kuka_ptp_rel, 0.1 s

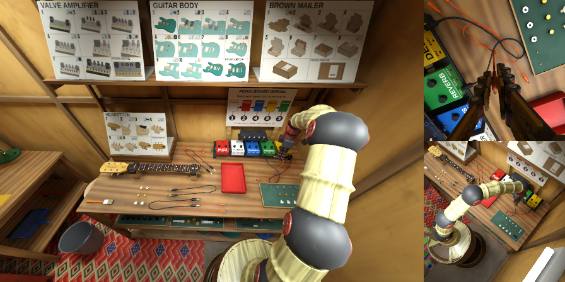R joints 29 23 23 80 -1 54 -89, 587 -309 179, -1 -1 -100, -87 49 1, 9. Torso joints 246. Base. Camera 58 179 901, 70 -8 -71, -11 -99 0

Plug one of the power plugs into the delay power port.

PTP_REL {A1 0.63, A2 1.71, A3 -0.07, A4 -1.46, A5 -0.50, A6 -0.16, A7 7.81}
GRIP(0.0)
